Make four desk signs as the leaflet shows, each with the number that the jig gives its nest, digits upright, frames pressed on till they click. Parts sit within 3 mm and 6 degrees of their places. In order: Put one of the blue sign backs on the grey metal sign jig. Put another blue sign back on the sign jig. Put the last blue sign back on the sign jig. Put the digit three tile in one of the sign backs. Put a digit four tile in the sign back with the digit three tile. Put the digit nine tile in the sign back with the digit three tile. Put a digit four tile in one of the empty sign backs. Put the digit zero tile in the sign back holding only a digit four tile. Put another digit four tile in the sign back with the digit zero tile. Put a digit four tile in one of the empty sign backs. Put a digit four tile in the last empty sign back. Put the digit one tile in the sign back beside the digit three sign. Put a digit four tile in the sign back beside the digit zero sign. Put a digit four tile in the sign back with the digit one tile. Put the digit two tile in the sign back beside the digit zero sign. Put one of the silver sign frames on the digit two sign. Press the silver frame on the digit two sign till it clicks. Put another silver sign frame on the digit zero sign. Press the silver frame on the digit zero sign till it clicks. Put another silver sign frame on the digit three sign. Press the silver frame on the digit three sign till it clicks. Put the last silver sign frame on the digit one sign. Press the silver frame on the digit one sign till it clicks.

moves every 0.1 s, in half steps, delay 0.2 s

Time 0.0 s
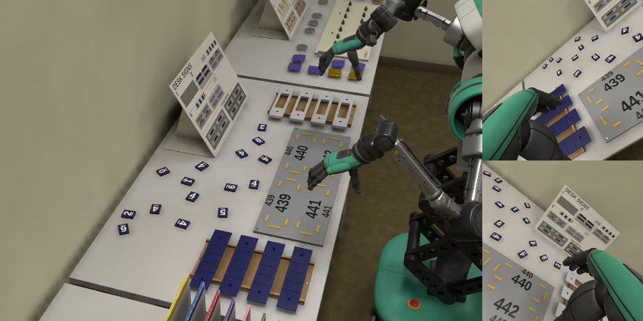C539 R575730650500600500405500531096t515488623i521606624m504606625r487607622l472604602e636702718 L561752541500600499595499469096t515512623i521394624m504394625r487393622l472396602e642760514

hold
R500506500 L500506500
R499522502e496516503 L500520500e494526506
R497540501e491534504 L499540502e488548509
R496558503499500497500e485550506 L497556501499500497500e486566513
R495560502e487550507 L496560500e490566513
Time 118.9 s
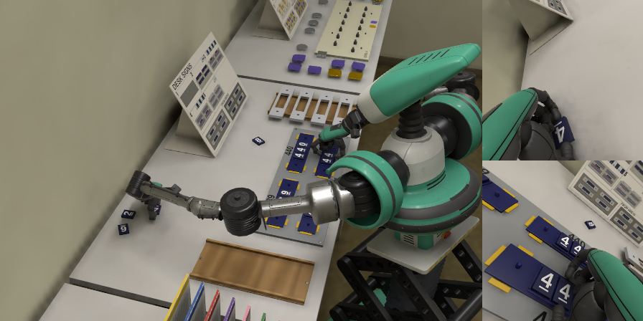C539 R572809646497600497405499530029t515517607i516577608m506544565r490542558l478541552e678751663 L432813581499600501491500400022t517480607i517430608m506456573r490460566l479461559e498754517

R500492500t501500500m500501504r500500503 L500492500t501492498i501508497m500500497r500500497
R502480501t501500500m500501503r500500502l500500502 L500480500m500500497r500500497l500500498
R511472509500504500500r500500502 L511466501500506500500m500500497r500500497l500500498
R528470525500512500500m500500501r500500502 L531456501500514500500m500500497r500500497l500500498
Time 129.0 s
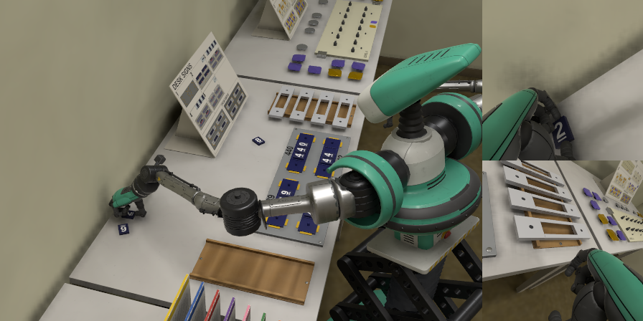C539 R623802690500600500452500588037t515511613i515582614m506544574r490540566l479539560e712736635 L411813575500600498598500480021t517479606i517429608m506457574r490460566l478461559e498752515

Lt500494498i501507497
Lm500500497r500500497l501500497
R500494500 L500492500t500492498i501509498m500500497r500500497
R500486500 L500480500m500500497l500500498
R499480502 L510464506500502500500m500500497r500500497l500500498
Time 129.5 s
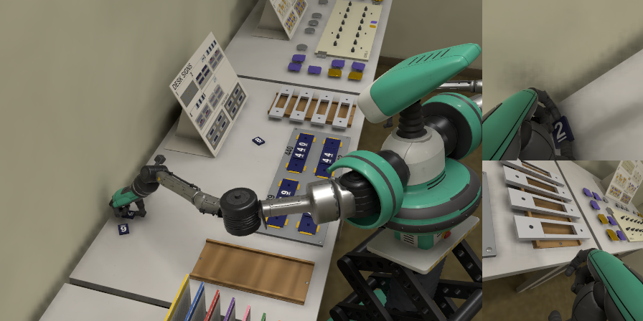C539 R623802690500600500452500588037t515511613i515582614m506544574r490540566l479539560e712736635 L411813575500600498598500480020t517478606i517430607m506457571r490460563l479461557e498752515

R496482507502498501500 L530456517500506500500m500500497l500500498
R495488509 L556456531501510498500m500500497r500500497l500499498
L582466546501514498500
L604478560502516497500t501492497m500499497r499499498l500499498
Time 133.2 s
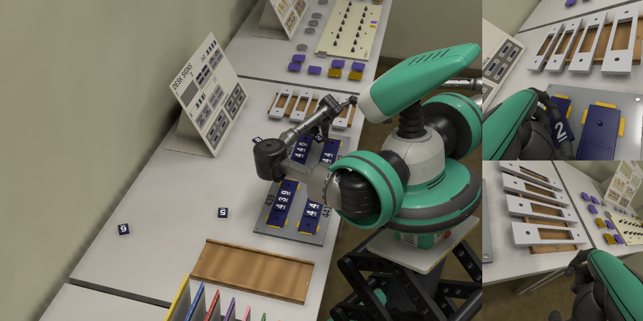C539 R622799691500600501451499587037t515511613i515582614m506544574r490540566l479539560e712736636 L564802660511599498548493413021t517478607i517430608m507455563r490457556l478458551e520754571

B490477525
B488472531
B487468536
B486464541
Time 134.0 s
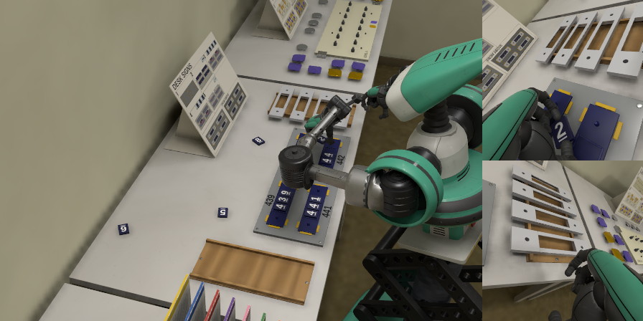C539 R618799699500600501437499577037t515511613i515582614m506544574r490540566l479539560e716736658 L567802658512599501563493422021t517478607i517430608m507455563r490457556l478458551e537754563

L501498498 B481449557
B480448558
B480447559
B480447558
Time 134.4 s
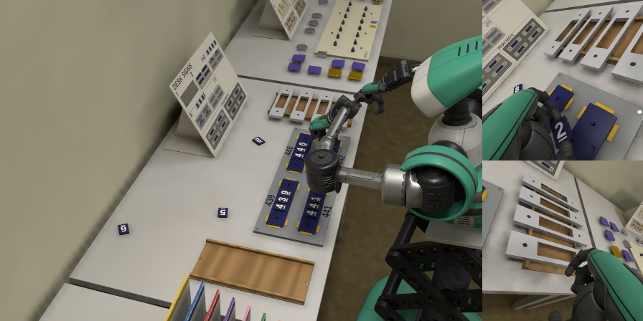C539 R613799705499600501424499565037t515511613i515582614m506544574r490540566l479539560e717737685 L570802657511599502575493435021t517478607i517430608m507455563r490457556l478458551e559754557

B480448557
B480449557
B481451555
B482453552
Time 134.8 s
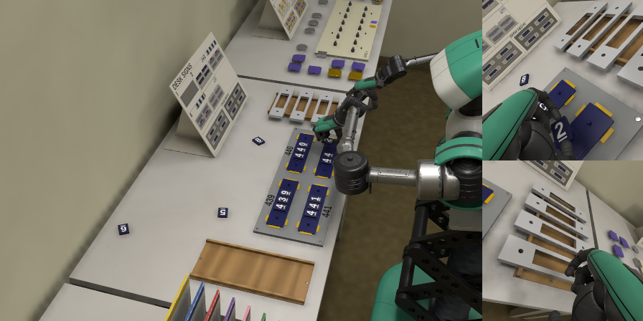C539 R609799710499600501416499554037t515511613i515582614m506544574r490540566l479539560e715737702 L573802656511599504584493446021t517478607i517430608m507455563r490457556l478458551e573754556

Lt499493497i502509496 B483456548
B484459545
B486464541
B487468537
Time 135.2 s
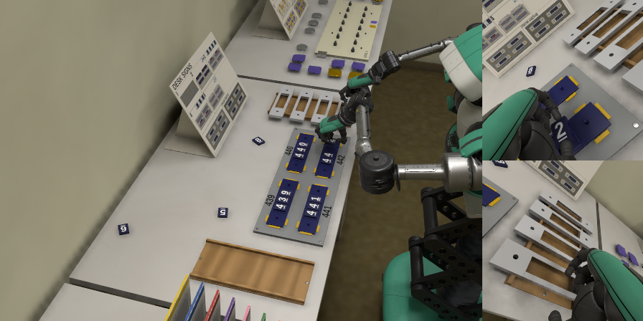C539 R603799715499600501409499541037t515511613i515582614m506544574r490540566l479539560e709737722 L575802656510599505591493458021t517478607i517430608m507455563r490457556l478458551e590754556

B489473531
B490477525
B493482519
B495487514
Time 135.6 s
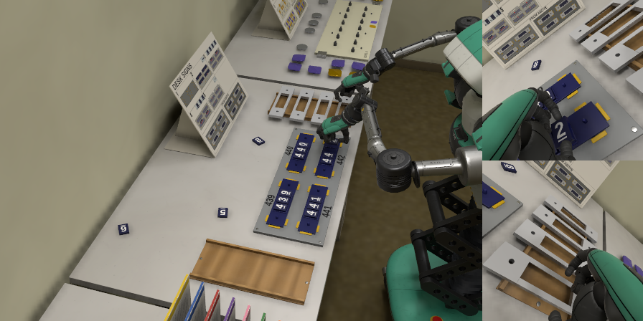C539 R599799717499600500405499532037t515511613i515582614m506544574r490540566l479539560e703737735 L577802655509599506594493467021t517478607i517430608m507455563r490457556l478458551e603754558

B497494508
hold
hold
hold
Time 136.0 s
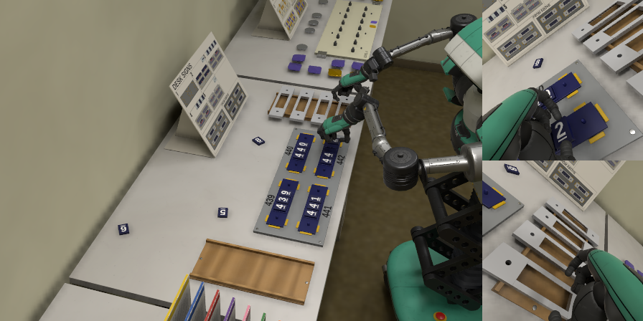C539 R597799718499600500404499529037t515511613i515582614m506544574r490540566l479539560e700736740 L577802656509599507595493471021t517478607i517430608m507455563r490457556l478458551e607754560

hold
hold
hold
hold
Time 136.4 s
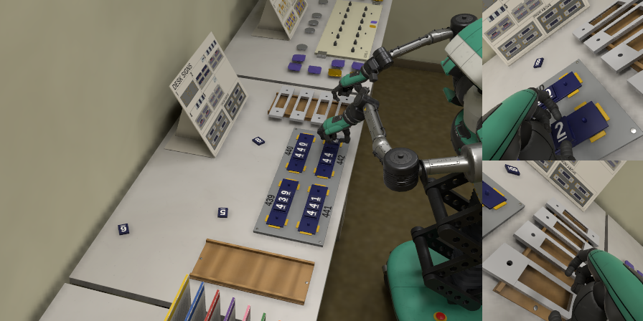C539 R597799717499600500404499529037t515511613i515582614m506544574r490540566l479539560e701736740 L577802655509599507595493471021t517478607i517430608m507455563r490457556l478458551e608754559

R491510491500498500500 L491506491504496500500
R484524484 L485514485507490499500
R484534487500498500500 L487522486
R492534493 L496522495
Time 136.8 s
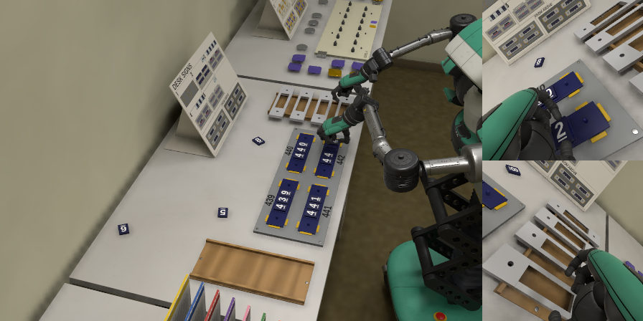C539 R596800716499600500404499528037t515511613i515582614m506544574r490540566l479539560e700737740 L576802654509599509596494472021t517478607i517430608m507455563r490457556l478458551e608754559

R498530499 L500518500
R502526501 L502514501
R502520501 L500512500
R501514498 L501510498
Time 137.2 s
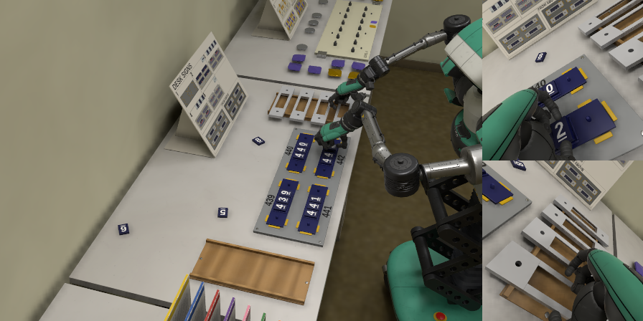C539 R595807715499600500404499528037t515511613i515582614m506544574r490540566l479539560e695738741 L575806653509599510597494475021t517478607i517430608m507455563r490457556l478458551e608757557

L497506496499500502500t501493498
R500502500 L493504496494500506500
L497504498489500512500
L502506501484500516500
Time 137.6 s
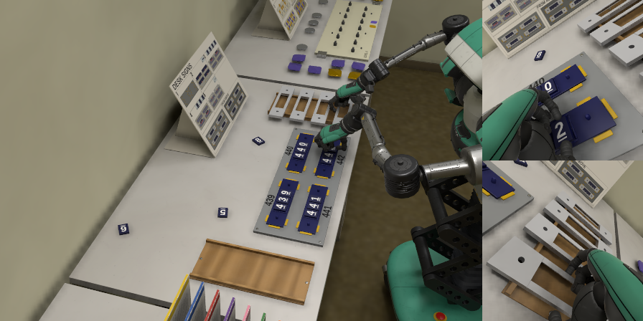C539 R595809715499600500404499528037t515511613i515582614m506544574r490540566l479539560e695738741 L575808653508599510597494475021t517478607i517430608m507455563r490457556l478458551e608758557

L502504501488500514500
hold
hold
hold
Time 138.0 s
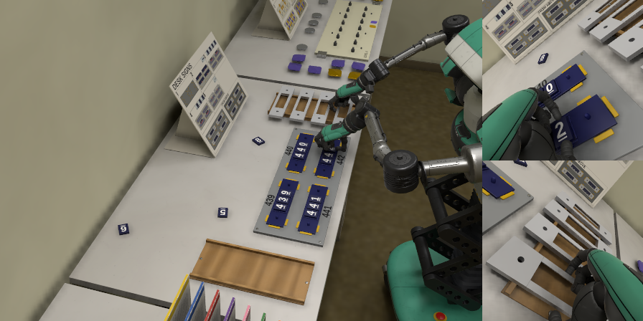C539 R595809715499600500404499528037t515511613i515582614m506544574r490540566l479539560e695738741 L574809653499600502597501475021t517478607i518430608m507455563r490457556l478458551e608757560

hold
hold
L502498501500502500500
L502498501503502499500
L502500501
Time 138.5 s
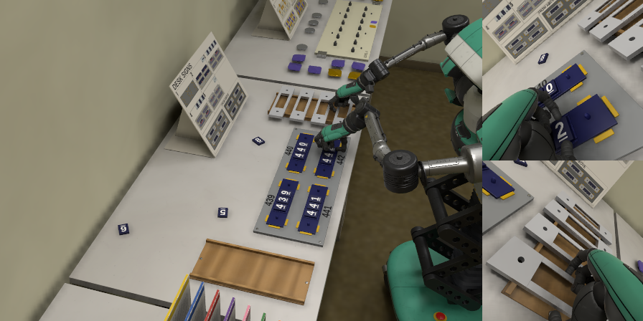C539 R595809715499600500404499528037t515511613i515582614m506544574r490540566l479539560e695738741 L574809653499600501597501475021t517478607i518430608m507455563r490457556l478458551e608757560

L501502498505500498500
L501502498508500498500
hold
hold
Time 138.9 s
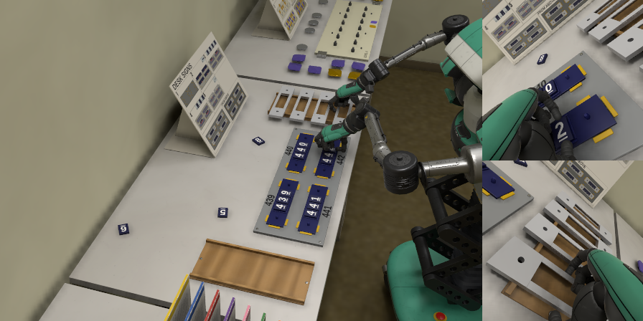C539 R595809715499600500404499528037t515511613i515582614m506544574r490540566l479539560e695738741 L574809653500600503596501474021t517478607i518430608m507455563r490457556l478458551e608757560

Rt501503496i501498496 Lt500494498i500506498
Rt501505494i501496493 Lt500498499i500502499
Ri501496494 Lt500501500i500499500
Rt500499501i499500500 Lt500502500
Rt500502502i500496502m500500499r500500499l500500499 Lt500503500i500498500
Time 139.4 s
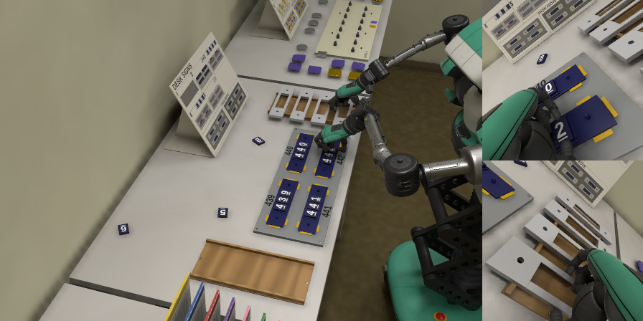C539 R595809715499600500404499528033t515514609i516580610m506544574r490540566l479539560e695738741 L574809653501600506596501474021t517478607i517430608m507455563r490457556l478458551e608758558

Rt500507501i501492500m500500497r500500497l500500497 Lt500503500i500498500
Rt500511499i501489498l501500497 Lt498506501i500493500m500501502r500501501l500501501
Rm500500497r500500497 L500500500t497506501i499493500m500501505r500501502l500500503
Rm500500497r500500497l501501497 Lt499503501i499494500m500500506r500502506l501502505
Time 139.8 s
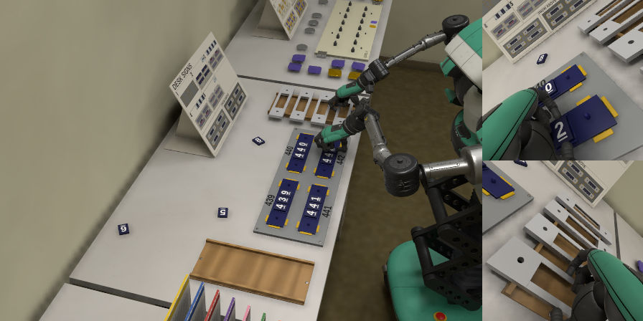C539 R595809715499600500404499528031t516515610i515579610m506544573r490540565l479539559e695738741 L575809653501600506597501474025t517481606i517428608m507455563r490457556l478458551e608758558

Rm500500497 Lt500500499i499499500m500500506r500501504l500501503
R500496500m500500497r500500497l500500498 L500496500m500500506l501502504
R500488500m500500497r500501497l500500498 L500486500m500501505r500502503
R499476497 L501472494i500501500r500502503l501501503e496482491
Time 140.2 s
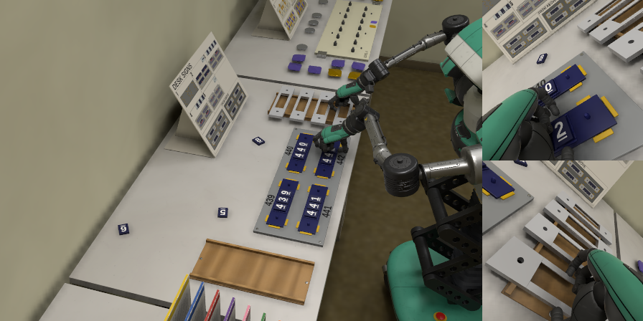C539 R595809715499600500404499528030t515515610i515578610m506544569r490540561l479540555e695738741 L574810653501600506597501474032t516485607i516421608m507456569r490459561l478460555e608758558

R495464484m500500497r500501497l500501498 L504460472r500501503e497476469
R490458465 L507456447e499476444
R480464436 L513456416r500499501l500500501e507478417
R475476413t501510498m500501498r500501499l500501499 L515458391r500499501e517480395
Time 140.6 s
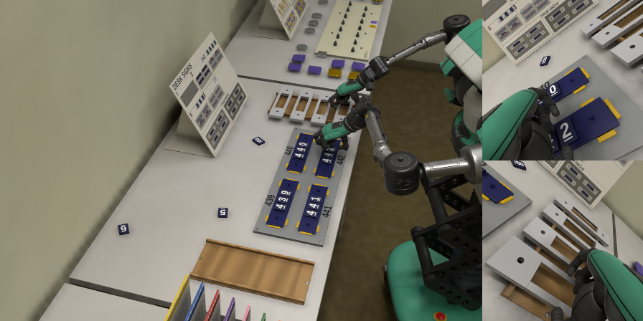C539 R594804713499600500404499528031t515515610i515578610m506544565r490541557l479540552e694738742 L575804650500600506597501474030t516484607i516422608m506457574r490461564l479461559e608754553

R467486390 L517460370498502499500r500499501e531478378
R464492379 L519466359497502498500r500500501e547482370
R462496371 L520468353496500500500e562480368
R460496370 L523470352e579478370
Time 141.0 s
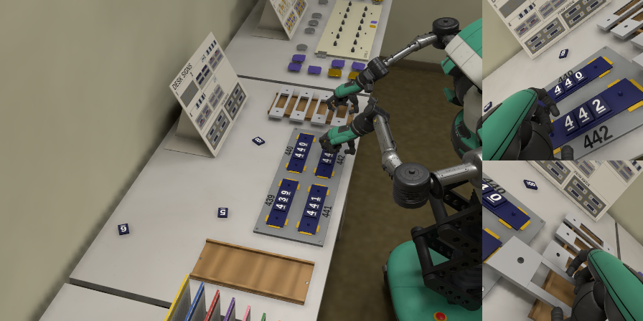C539 R589800699499600500404499528031t515515610i515578610m506545563r490542556l478541551e683742742 L577797631500600506596502474030t516484607i516422608m506457574r490460565l479461560e611751536

R462500371 L524474351497500498500e597478375
R462498376 L522474350497500498500e613478384
R466502385 L522478350e629478396
R469506396 L522482350496500500500
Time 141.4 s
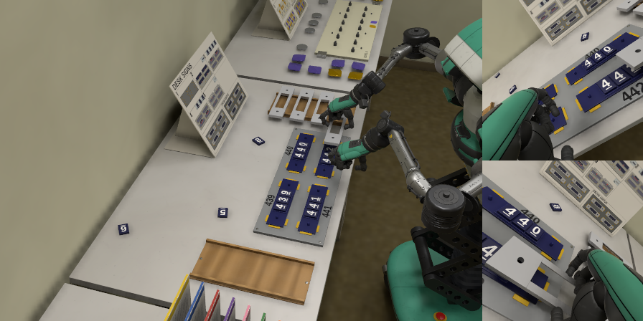C539 R581800673500600500404500528031t515516610i515578610m506545562r490542556l478541551e655749736 L581791602500600504596501474030t516484607i516422608m506457574r490460566l479461560e625747510

R474510415 L522484350
R481516432e447512447 L521486351496500500500
R488522459 L522490359
R494520478 L517492370497500501500
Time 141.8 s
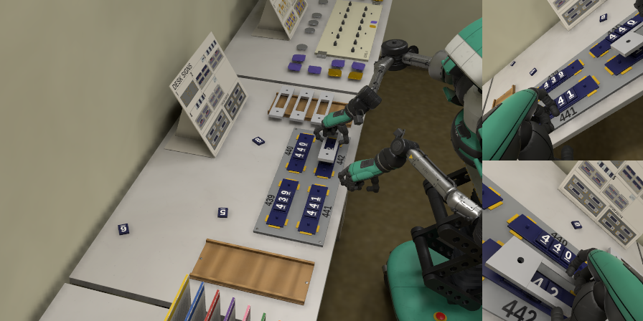C539 R574801651500600500404500528031t515516610i515578610m506545562r490542556l478541551e636754722 L585787572500600502596501473030t516484607i516422608m506457574r490460566l479461560e652743490

R499514493 L516496390
R501506498 L513496411497500498500
L510498437
L505498457498500499500e529502502
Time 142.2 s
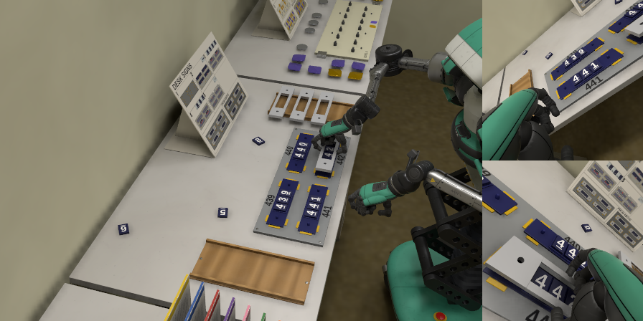C539 R572805645500600500404500528031t515516610i515578610m506545562r490542556l478541551e631756718 L589786546500600501596501473030t516484607i516422608m506457574r490460566l479461560e678740485

L503500479e515504502
L500500491e507504499
hold
L500498500
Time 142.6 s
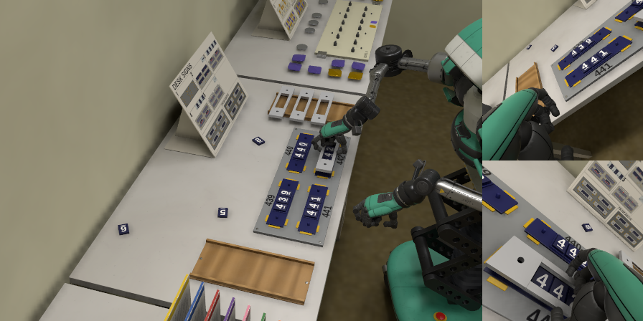C539 R572805645500600499404500528031t515516610i515578610m506545562r490542556l478541551e631756718 L590785536500600500596500473030t516484607i516422608m506457574r490460566l479461560e686739485

hold
hold
hold
R499498502
hold
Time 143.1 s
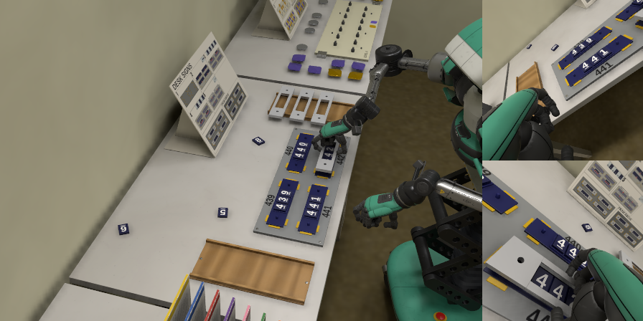C539 R572805646500600499404500528031t515516610i515578610m506545562r490542556l478541551e631756718 L590785536500600500596500473030t516484607i516422608m506457574r490460566l479461560e686739485

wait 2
R500504500
R501508498501500498500
R501512498
R501510498
R500514500
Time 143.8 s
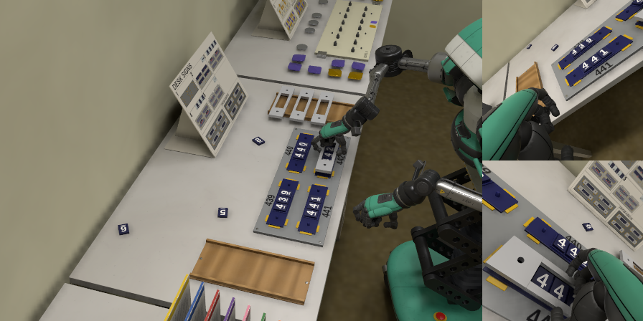C539 R572806646501600500404501528031t515516610i515578610m506545562r490542556l478541551e631756718 L590785536500600500596500473030t516484607i516422608m506457574r490460566l479461560e686739485

R500514500
R500510500
hold
hold
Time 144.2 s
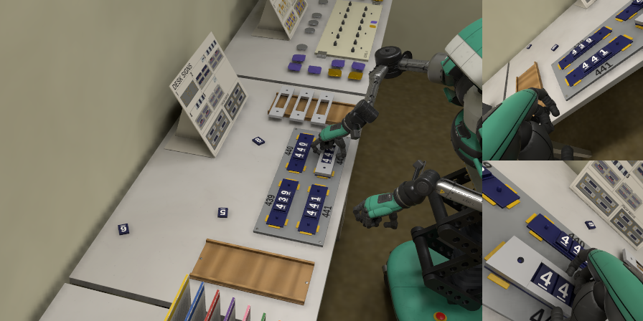C539 R572809646501600500404501528031t515515610i516578610m506545562r490542556l478541551e631757717 L590785536500600500596500473030t516484607i516422608m506457574r490460566l479461560e686739485

R500500500t500505499i500495499
R500498500t500500501i500499500
R500496500t500499502i500501502
R501494498t499499502i500501503
R501486498t499500502i500501503
R501480498499500502500t500500502
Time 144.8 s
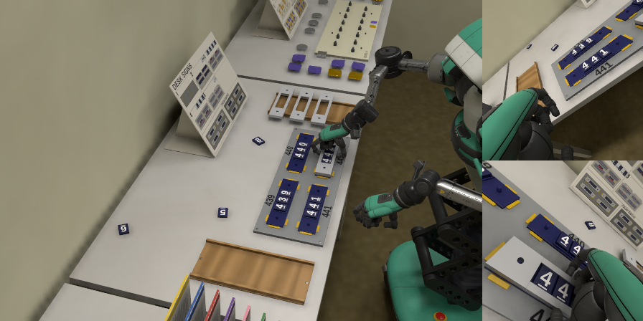C539 R572809645501600500404501528034t515513611i515580612m506545562r490542556l478541551e631757717 L590785536500600500596500473030t516484607i516422608m506457574r490460566l479461560e686739485

R501482498i500500501
Rm500499502r500499502l500499501
Rt501499500i500501501m500499506r500499504
Rt500498500i500502500m500500507l501498505
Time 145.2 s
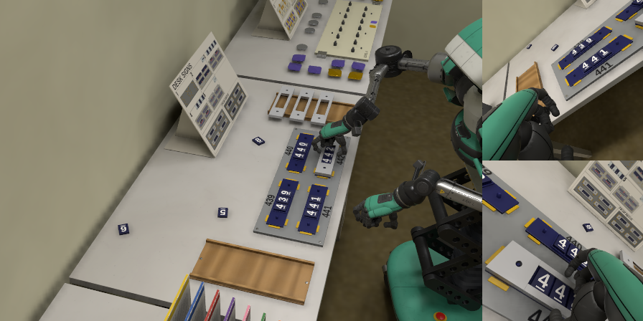C539 R572806645500600499404500528034t515513613i515580614m506545562r490542556l478541551e631757717 L590785536500600500596500473030t516484607i516422608m506457574r490460566l479461560e686739485

Rm500500506r500499506
Rt501504493i501497493m500500507r500499506l501499506
Ri501496493l500500504
Ri501496495m500500503
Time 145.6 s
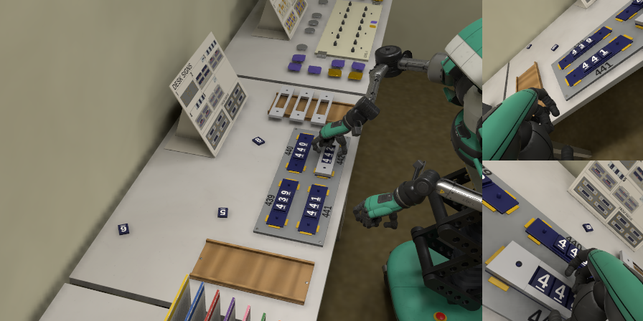C539 R572806645500600499404500528036t515512613i515582614m506544570r490540562l479539556e631757717 L590785536500600500596500473030t516484607i516422608m506457574r490460566l479461560e686739485

Rt500503498i500496499
Rt500502500m500500499
Rm500500499
Rt500503500i500498500
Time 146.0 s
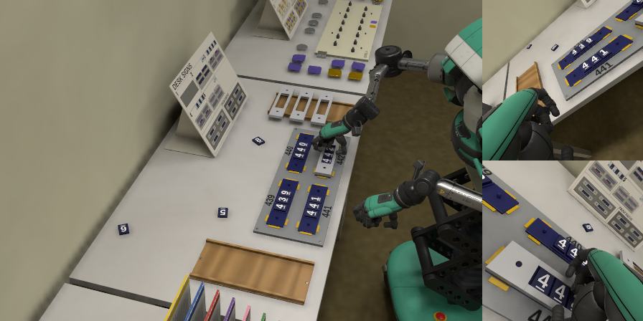C539 R572806645500600499404500528027t516518606i516576607m506544574r490540566l479539559e631756717 L590785536500600500596500473030t516484607i516422608m506457574r490460566l479461560e686739485

Rt501507499i501494499m500500497r500501498l500500498
R500502500t501500500i500500501m500500501r500500501l501500500
R500506500t500498500i500502500l500500501
R500512500
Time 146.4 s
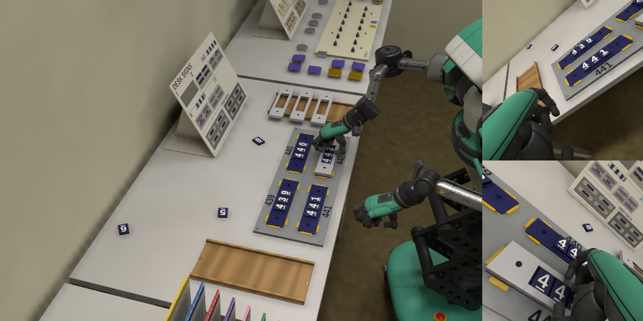C539 R572806645500600499404500528020t516523606i517571607m506544572r490540565l479539558e631756717 L590785536500600500596500473030t516484607i516422608m506457574r490460566l479461560e686739485

R502516501
R502518501
R502522501
R502526501i499501502
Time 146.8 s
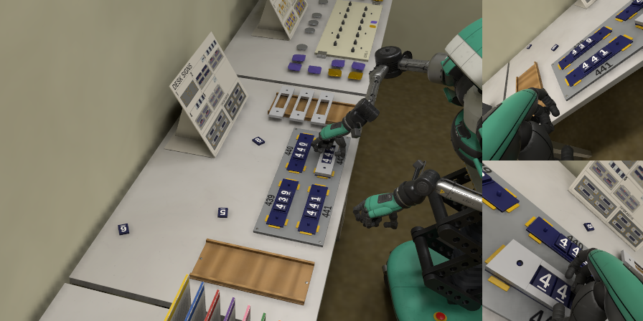C539 R572807645499600499404499528024t516520606i517574606m506544574r490540566l478539560e631757717 L590785536500600500596500473030t516484607i516422608m506457574r490460566l479461560e686739485

R502528501
hold
Rt501499501
R502520501e498498499
R502510501t501498501i499500503
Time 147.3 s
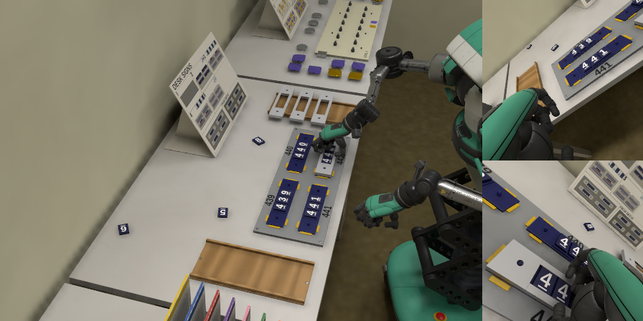C539 R572808645499600499404499528024t516520606i517574606m506544574r490540566l478539560e632758717 L591785536500600500596500473030t516484607i516422608m506457574r490460566l479461560e686739485

R502500501
R502490501t501498501
R502486501t500500501i499501503
Rt500501500i500501501
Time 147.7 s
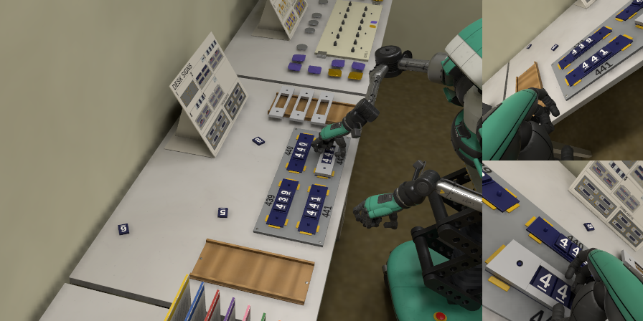C539 R572807645499600499404500528025t517518606i516574608m506544574r490540566l478539560e631757717 L590786536501600500596500473030t516484607i516422608m506457574r490460566l479461560e685739485

Ri500500499
Ri500500498
hold
R502498501t499498500i500502499
R501488503t498492506i499508506
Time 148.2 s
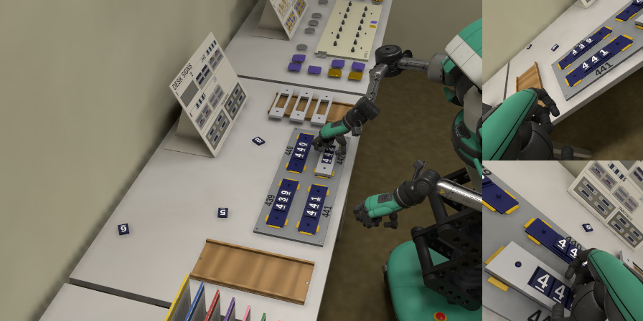C539 R572806645500600499404500528025t517519607i516575608m506544574r490540566l478539560e631756717 L590785536500600500596500473030t516484607i516422608m506457574r490460566l479461560e686739485

R500478512
R500480537t499495504
R501490567t500498502
R503498598
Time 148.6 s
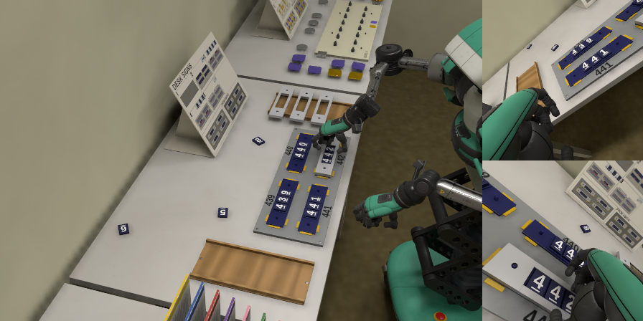C539 R572803647500600500404500528036t515512612i515582614m506544574r490540566l478539560e632755718 L590785536500600500596500473030t516484607i516422608m506457574r490460566l479461560e686739485

R505500619e587476574
R505500635e600470572
R504498644e607472562
R504500649e610472552
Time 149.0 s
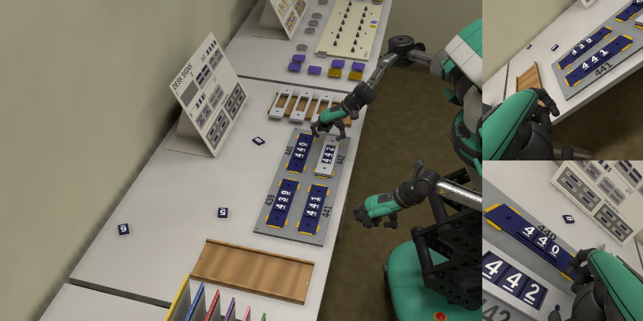C539 R573802667499600500404500528037t515511613i515583614m506544574r490540566l478539560e644752729 L590785536501600500596500473030t516484607i516422608m506457574r490460566l479461560e686739485

R504500649
R504500642
R503500630
R502500611
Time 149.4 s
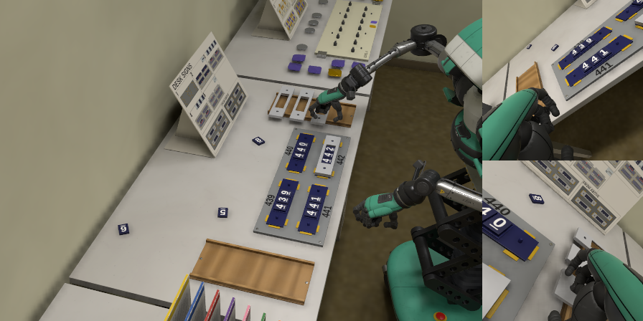C539 R574802697499600500404499528037t515511613i515583614m506544574r490540566l478539560e666746740 L590785536500600500596500473030t516484607i516422608m506457574r490460566l479461560e686739485

R503502589
R503506561
R500508537
R500506516
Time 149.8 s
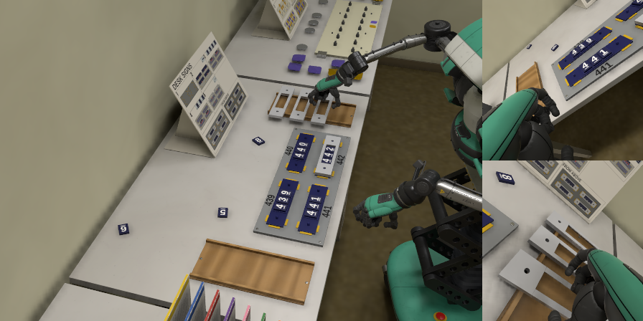C539 R575803718499600500404499528037t515511613i515583614m506544575r490540566l478539560e678743742 L590785536500600500596500473030t516484607i516422608m506457574r490460566l479461560e686739485

R500504504
hold
hold
hold
R501508498
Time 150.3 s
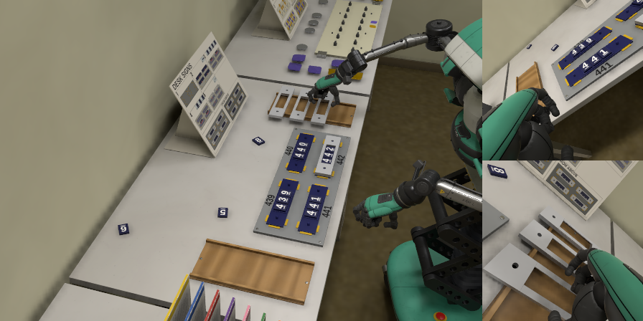C539 R575804721499600500404499528037t515511613i515583614m506544574r490540566l478539560e680743742 L590785536500600500596500473030t516484607i516422608m506457574r490460566l479461560e686739485

R502516497
R501522498
R500520500
R500516500
R500512500
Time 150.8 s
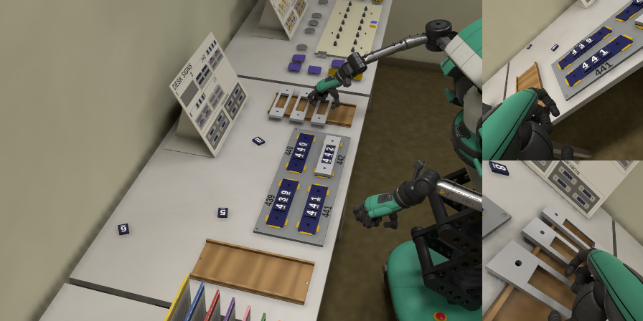C539 R575806721499600500404499528037t515511613i515583614m506544574r490540566l478539560e679743742 L590785536500600500596500473030t516484607i516422608m506457574r490460566l479461560e686739485

hold
hold
R502500501
hold
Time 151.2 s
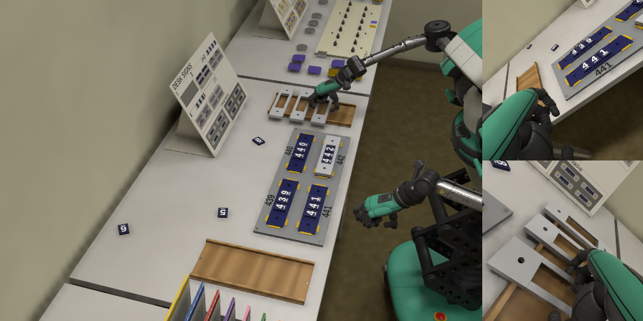C539 R575809721499600500404499528037t515511613i515583614m506544574r490540566l478539560e679744742 L590785536500600500596500473030t516484607i516422608m506457574r490460566l479461560e686739485

hold
Rt501505494i501495494
hold
Rt501504494i501496495
Rt499501502i499499501r500500499
Rt499504503i500494502m500500497r500500497l501500498
